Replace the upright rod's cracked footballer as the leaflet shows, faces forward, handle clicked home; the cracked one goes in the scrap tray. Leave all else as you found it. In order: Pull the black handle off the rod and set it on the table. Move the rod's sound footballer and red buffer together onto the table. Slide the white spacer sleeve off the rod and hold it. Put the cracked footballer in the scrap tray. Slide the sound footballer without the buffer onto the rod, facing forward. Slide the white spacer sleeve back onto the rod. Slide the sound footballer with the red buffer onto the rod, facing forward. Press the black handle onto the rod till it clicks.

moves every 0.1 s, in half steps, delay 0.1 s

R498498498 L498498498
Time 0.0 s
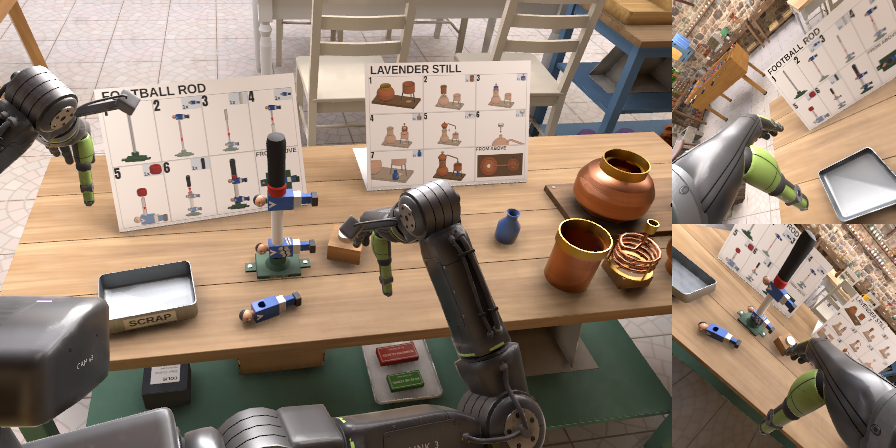C540 R524666416500600500465500594096t515488623i521606624m504606625r487607622l472604602e563669347 L407643434500600500535500406096t515512623i521394624m504394625r487393622l472396602e370628357

Rm500498500
Ri498500500m500481499r500489501l500498501
Ri496500500m500456485r500458494l502476507
Ri495500500m502446462r502437467l506446496
Rm502461457r503451448l507440468
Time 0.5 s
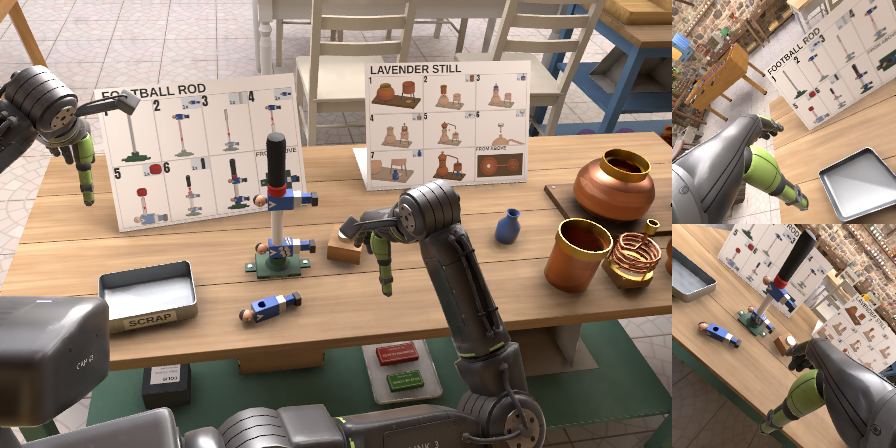C540 R524666416500600500465500594080t515488623i517606624m504559608r488560612l474574609e563669347 L407643434500600500535500406096t515512623i521394624m504394625r487393622l472396602e370628357

Ri498500500m502484471l505464455
Rl501490466
Rm500499494l500501485
Rm500500495r500500498
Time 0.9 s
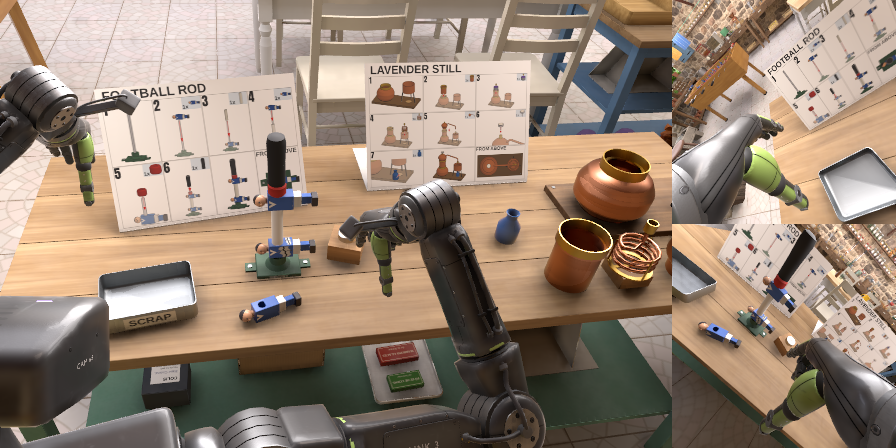C540 R524666416500600500465500594072t515488623i515605624m506543578r490539570l478538562e563669347 L407643434500600500535500406096t515512623i521394624m504394625r487393622l472396602e370628357

Rr500501496l500501497 Lm500502500
Rr500501496 Li498500500m500519499r500511501l500502501
Rr500500498 Li496500500m500544485r500542494l502524507
Rr500500499 Li495500500m502554462r502563467l506554496
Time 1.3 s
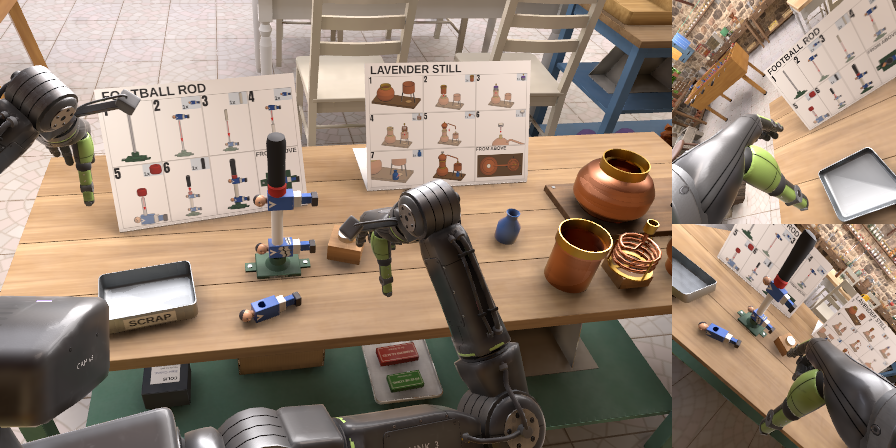C540 R524666416500600500465500594072t515488623i515606624m506544574r490540566l478539559e563669347 L407643434500600500535500406091t515512623i519394624m504418622r487412622l472403606e370628357

Lm502539457r503549448l507560468
Li498500500m502516471r502521458l505536455
Ll501510466
Lm500501494
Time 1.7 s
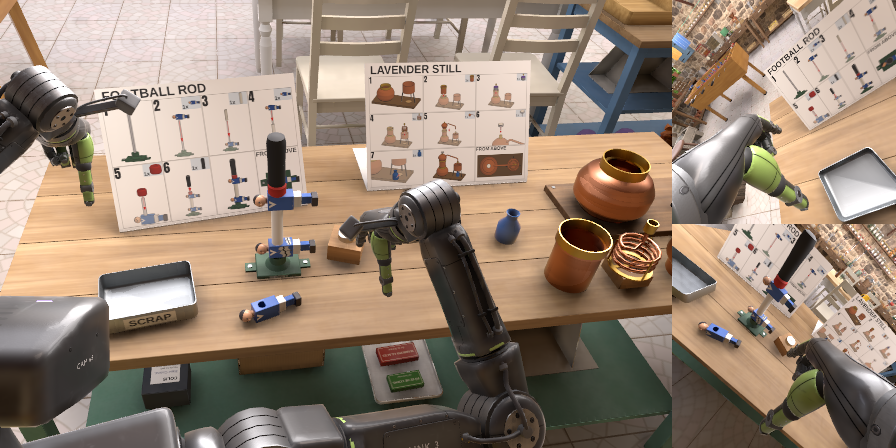C540 R524666416500600500465500594072t515488623i515606624m506544574r490540566l478539559e563669347 L407643434500600500535500406072t515512623i515395624m506456579r490461571l479462566e370628357

Lm500500495r500500498l500498495
Lr500500498l500499497 B502498494
Lr500500498l501500498 B507492480
Lr500500498 B512485463
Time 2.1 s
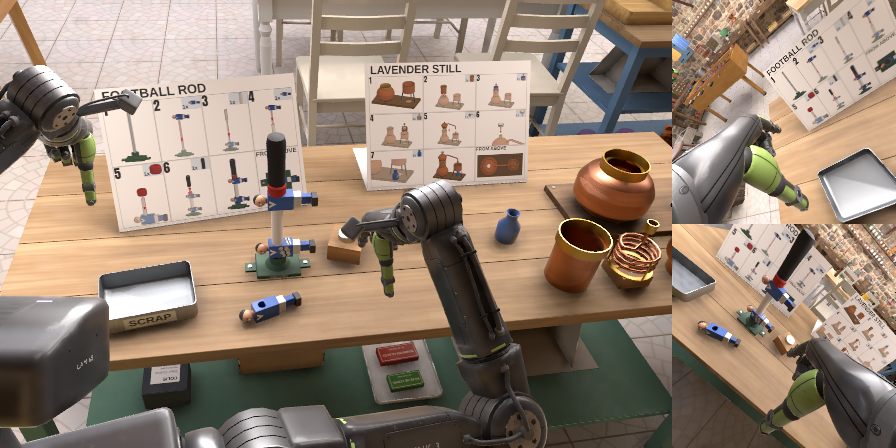C540 R527665415500600500468500595072t515488623i515606624m506544574r490540566l478539559e565669346 L410642436500600500533500406072t515512623i515394624m506456574r490461568l478461560e372628361

B516480449
Lr500499499 B518477443
Lr500499499 B518477444
B515481453
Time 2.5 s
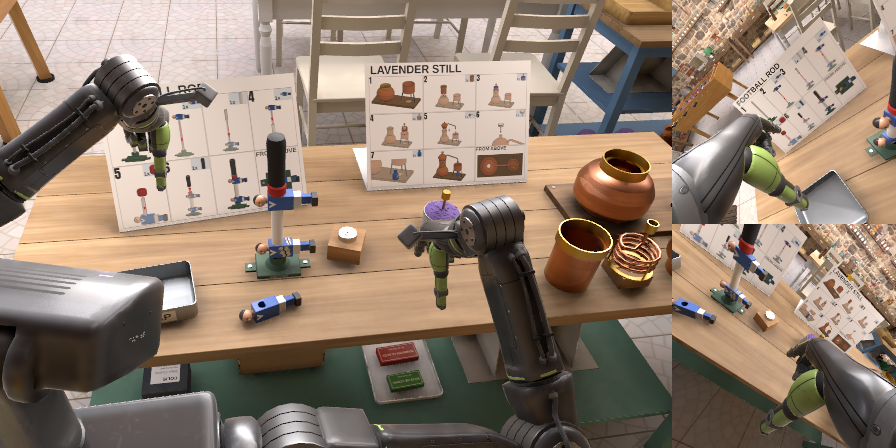C540 R553666410499600500484500599072t515488623i515606624m506544574r490540566l478539559e578669334 L442643450500600500517500401072t515512623i515394624m506456574r490460567l479461560e391628381

B510488468
B504495486
hold
hold
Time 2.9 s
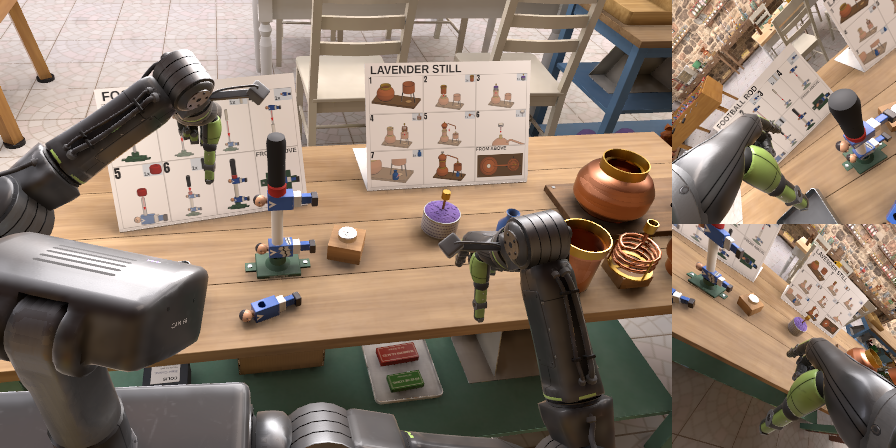C540 R561666407500600500489500599072t515488623i515606624m506544574r490540566l478539559e583669330 L452642453500600500511500401072t515512623i515394624m506456574r490460567l479461560e397628388

hold
hold
hold
hold
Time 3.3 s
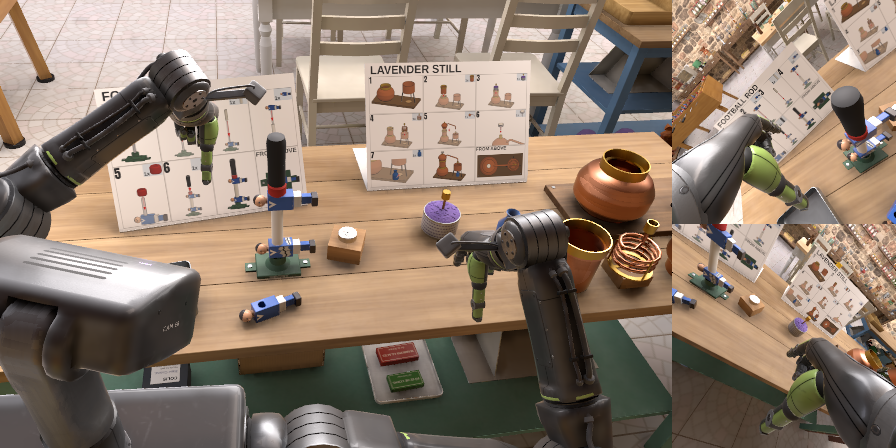C540 R562666407500600500489500599072t515488623i515606624m506544574r490540566l478539559e583669330 L453643453500600500511500401072t515512623i515394624m506456574r490460566l479461560e398628387

hold
R476486513500500504500t500505501i500495501 L481498474e468492496
R456476531499498510500t500512502i500489502 L465500450e436490495
R437468543498498516500t500514501i500486501 L458498443e434490493
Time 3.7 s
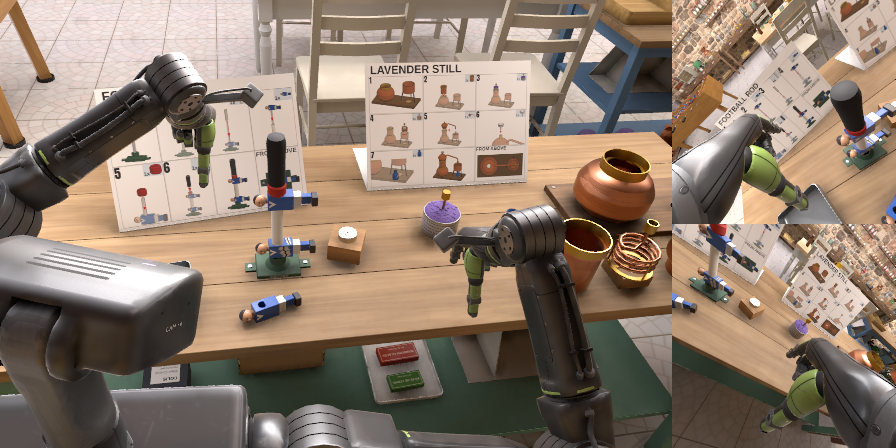C540 R557664410496600499489500599063t515494624i515599625m506544574r490540566l478539559e583664333 L449643448500600501511501401072t515512623i515394624m506456574r490460566l479461560e390627387

R428464552498498518500t500512500i500487500 L463498450e445484488
R425462556498498518500t500510500i500489500 L479498470e471486491
R425462558498498520500t500512500i500489500 Le492494495
R427464558498498520500t500506500i500495500
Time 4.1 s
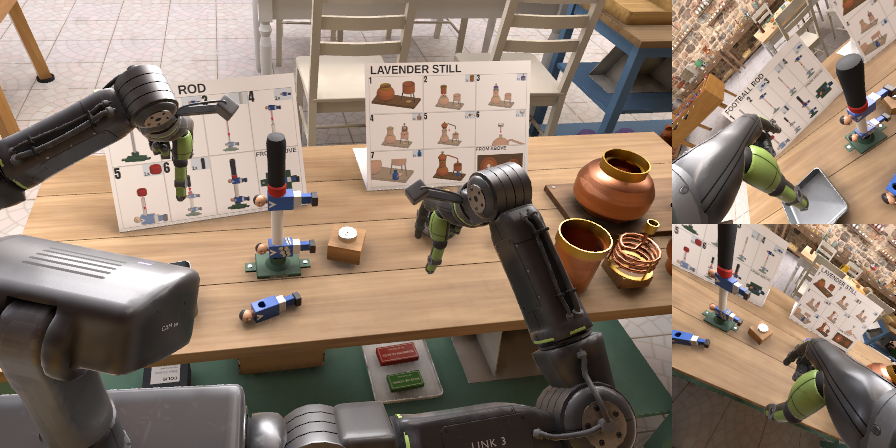C540 R540656422482598496487501599039t515509625i515583626m506544574r490540566l478539559e582648342 L444643441500600501511501401072t515512623i515394624m506456574r490460566l479461560e382625385

R425462556500498520500t501518498i501483498m500500497r500501498l501500498
R423462556500498520500t500502500i500498500m501500500r500501500l501500500
R423460556500498520500t500504500i500495500m500500501 L496498496
R423460556500498520500t499495501i499506501r500500501l500500501
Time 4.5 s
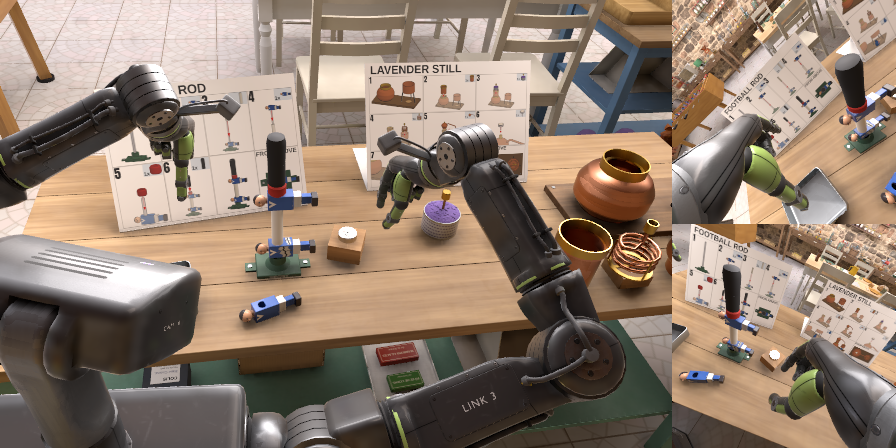C540 R523648435468595494485501599026t515518624i516575625m507544574r490541566l479539559e575634352 L445643441500600500511500401072t515512623i515394624m506456574r490460566l479461560e382625385

R423462556500498520500e462462556
R423462556498500520500t500497500
R423464556498500520500
R423462556500498518500
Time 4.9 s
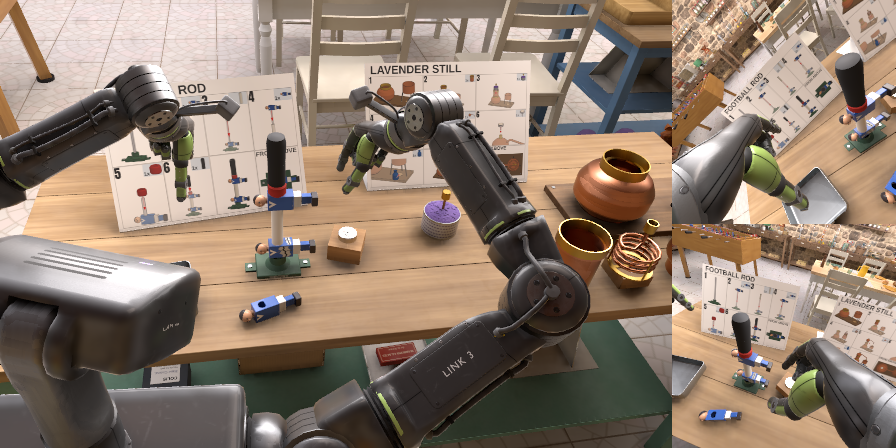C540 R505641448454588491483501599031t515515625i515578626m506544574r490541566l479539559e566625365 L445643441500600500511500401072t515512623i515394624m506456574r490460566l479461560e383625385

R428464554500498518500
R441470542500498516500
R458478530501500512500
R476486515
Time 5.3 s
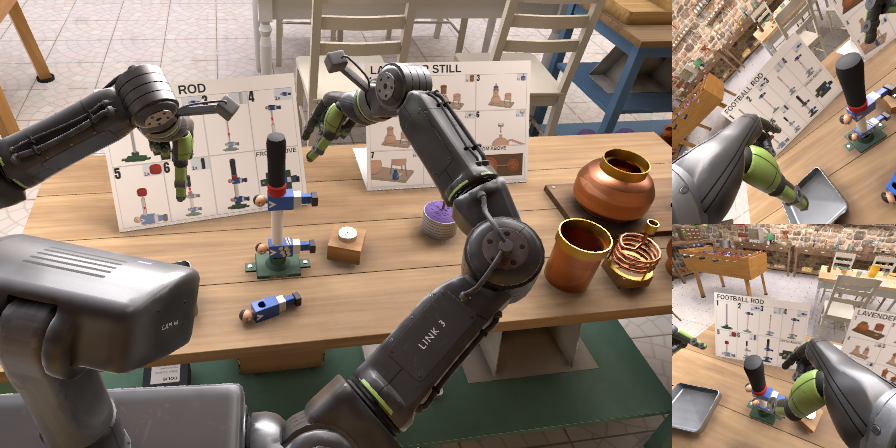C540 R492635458445583490482500598031t515515625i515578626m506544574r490541566l479539559e556621374 L444643441500600500511500401072t515512623i515394624m506456574r490460566l479461560e383625385

R490494503500500502500
R496496498
hold
hold
hold
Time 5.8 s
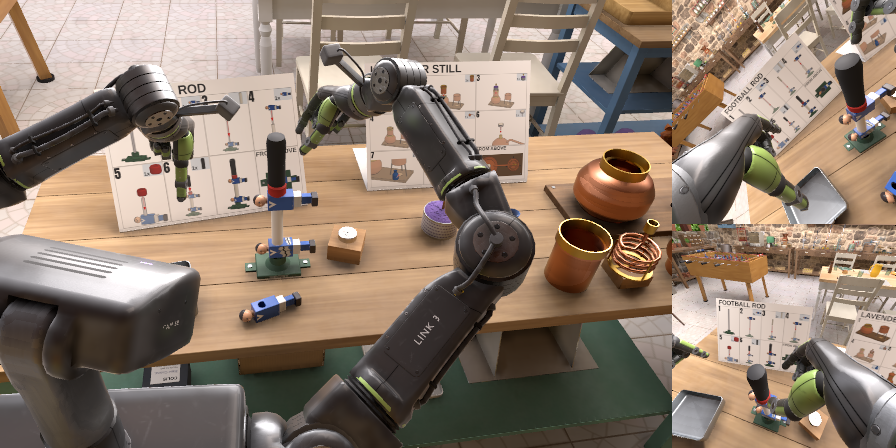C540 R490634459444582489482500598031t515515625i515578626m506544574r490541566l479539559e555621375 L445643441500600500511500401072t515512623i515394624m506456574r490460566l479461560e383625385

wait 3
R498496496 L496496496
R496494496
hold
hold
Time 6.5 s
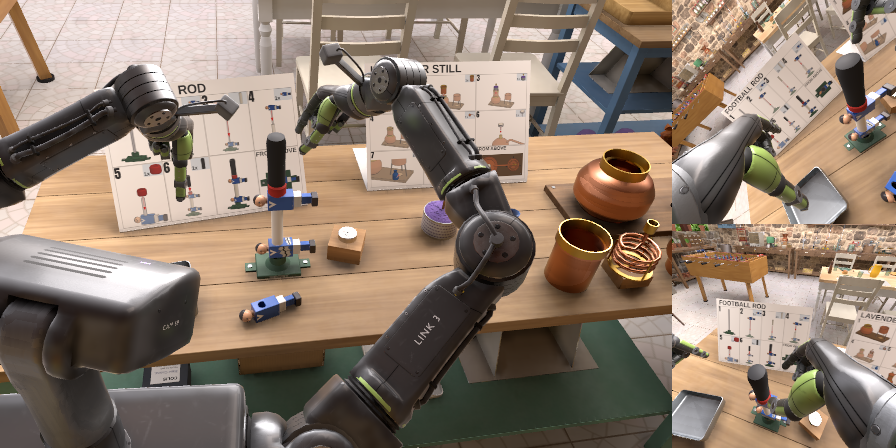C540 R490633459444582489482500598031t515515625i515578626m506544574r490541566l479539559e555621375 L444642441500600500511500401072t515512623i515394624m506456574r490460566l479461560e382625385

hold
R483506494
R469514493
R463516492
R463516492t500502500i500499500
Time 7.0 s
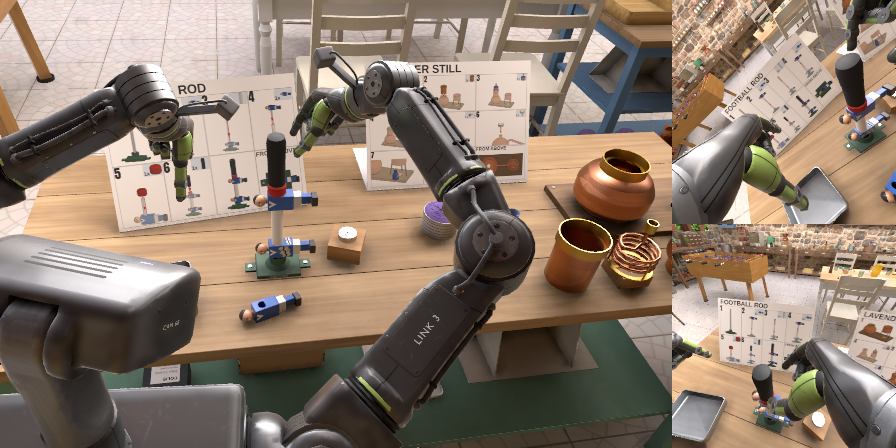C540 R486636458444582489482500598031t515515625i515578626m506544574r490541566l479539559e554620375 L444643441500600500511500401072t515512623i515394624m506456574r490460566l479461560e382625385

R467512490t500509499i500492499m500500499r500500499
R473510493t500504500i500497500m500499500r500499500
R485504494t500509499i501491499m500500499r500500499l500500499
Rt500499500i500501500m500500501r500500501l500500501
